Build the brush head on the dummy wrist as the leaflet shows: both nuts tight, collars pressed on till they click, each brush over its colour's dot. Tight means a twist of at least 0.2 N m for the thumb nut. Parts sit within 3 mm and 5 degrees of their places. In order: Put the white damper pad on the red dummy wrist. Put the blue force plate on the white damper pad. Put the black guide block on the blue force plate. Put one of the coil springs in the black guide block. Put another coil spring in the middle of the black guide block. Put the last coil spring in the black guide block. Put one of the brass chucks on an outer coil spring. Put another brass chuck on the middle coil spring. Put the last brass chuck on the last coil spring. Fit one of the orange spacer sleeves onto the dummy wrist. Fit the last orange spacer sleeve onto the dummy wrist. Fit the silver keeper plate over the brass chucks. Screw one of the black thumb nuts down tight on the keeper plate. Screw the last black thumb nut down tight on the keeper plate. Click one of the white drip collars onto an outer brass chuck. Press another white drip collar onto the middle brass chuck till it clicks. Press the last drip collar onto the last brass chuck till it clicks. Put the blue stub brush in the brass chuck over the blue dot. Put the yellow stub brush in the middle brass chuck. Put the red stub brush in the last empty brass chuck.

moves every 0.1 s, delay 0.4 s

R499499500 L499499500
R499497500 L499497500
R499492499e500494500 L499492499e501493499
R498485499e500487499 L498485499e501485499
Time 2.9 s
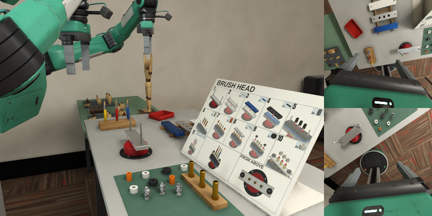C513 R442517430499600500496500400110e438503347 L484509536499600500497500400110e432493602

R498479500e500481500 L498478499e501480499
R498474500e501479502 L498473500e502479497
R499476500e501481501 L499476500e502481498
R499479500e500482500 L499480500e502481499
R499481500e500482500 L499481500e501481499
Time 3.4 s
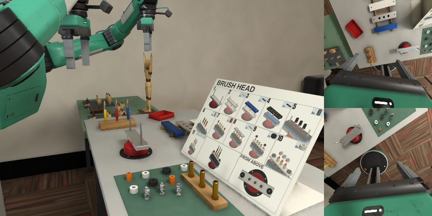C513 R442513430499600500496500400110e438499347 L484505536499600500497500400110e432490602

R499481499e500483500 L499481500e501482499
R499480499e500483500 L498480499e502482498
R499482500e501483500 L498481499e502483499
R498480500e501482500 L499479499e502481499
R498478500e500480500 L499478500e501478499
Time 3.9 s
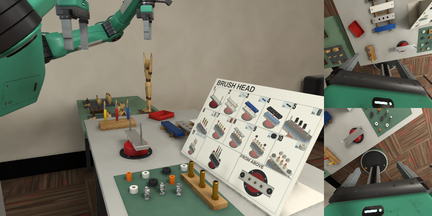C513 R442501430499600500496500400110e438488348 L484493536499600500497500400110e432479602

R498479500e500481500 L499479500e501480499
R499480500e500482500 L498480500e501482499
R499482500e500484500 L499482499e502483499
R499488499e500487499 L499488499e501485500
hold
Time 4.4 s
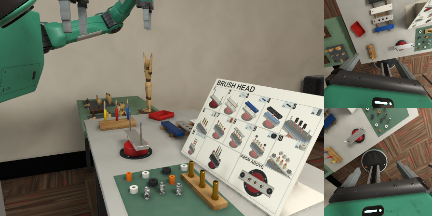C513 R442490430499600500496500400110e438478348 L484482536499600500497500400110e432468602

hold
L499499500
hold
hold
B502500499
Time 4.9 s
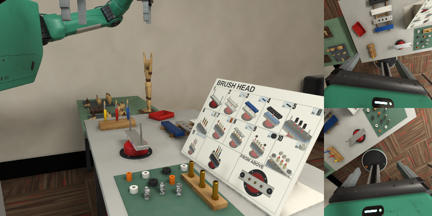C513 R442485430499600500496500400110e438470347 L484477536499600500497500400110e432460602

B509501495
B521501488
B533501480
B542501476
B547502473
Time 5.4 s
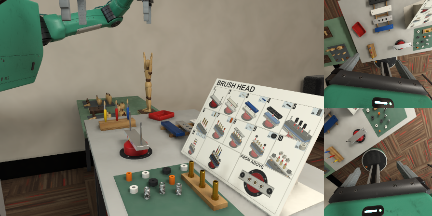C513 R442484429500600500496500400110e438470347 L485476536499600500496500400110e433460602

B545502474
B537502478
B527501484
B515500491
hold
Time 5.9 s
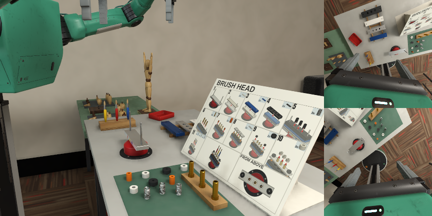C513 R460485421499600500488500401110e447470341 L511477524499600500488500401110e460461595

hold
hold
hold
hold
hold
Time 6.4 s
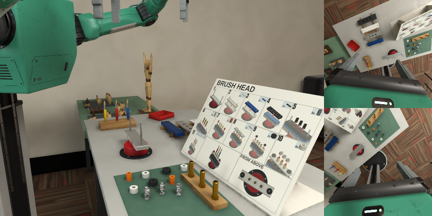C513 R466484417500600500484500401110e452470335 L521476517499600500484500401110e478460589

R498499500
hold
hold
L500500501500501500460
L506502507500503500460e498496501
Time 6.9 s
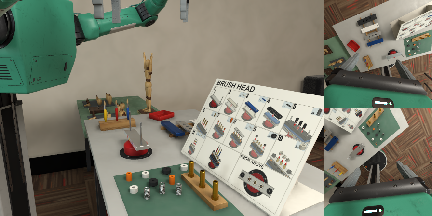C513 R467484417499600500484500401110e452470336 L522477517499600500484500401110e478460589

L512505514500506500460e493495507
L519516522500510500470e489494511
L524529528500513499500e488496513
L525538529500514499500e491506513
L523541526500514499500e496515510
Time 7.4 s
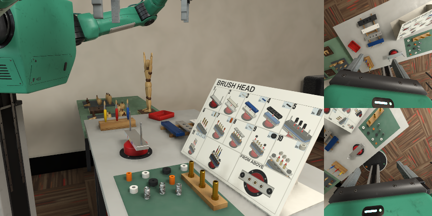C513 R467484417499600500484500401110e452470336 L524478520499600500480500402069e476459591

L519546521500514500500
L515549516501514500500
L511551512501514499500
L508552510500514499500e499519505
L506553508500514499500
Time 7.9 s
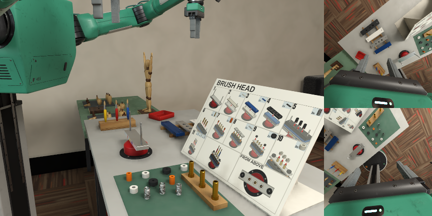C513 R466484417499600500484500401110e452470336 L536499535499600500456499410057e472464597

L505554506500514499500
L504554505500514499500
L503553504500514500500
L502554503500514500500
L502554502500514499500
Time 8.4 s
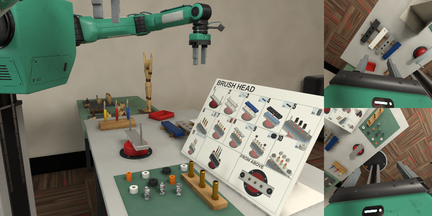C513 R466484417499600500484500401110e452470336 L541528540499600500434500425057e471475600

L502555502500515499500
L501555501500514500500
L500553500500514500500e507519491
L500550500500513499500e505517492
L499540500500510499500e504515493
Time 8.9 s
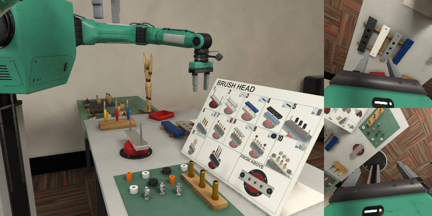C513 R466484417499600500484500401110e452470336 L543557542500600500416500446057e472487600

L499526500500506499500e504511494
L499513499500503500500
L499504499
hold
L499499500500500499500
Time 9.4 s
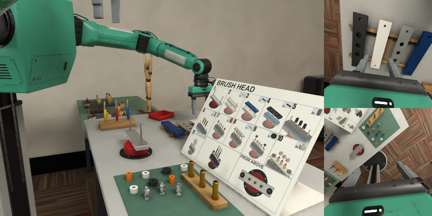C513 R466484417499600500484500401110e452470336 L543580542500600500407500463057e474495597

hold
hold
hold
hold
L498499499
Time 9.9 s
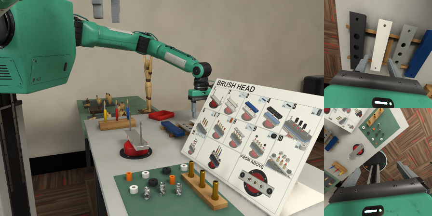C513 R466484417499600500484500401110e452470336 L543583542500600500406500465057e474496596

L498498499
L498498499
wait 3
L499506500500501501500
L499513500
L498517499500501500500
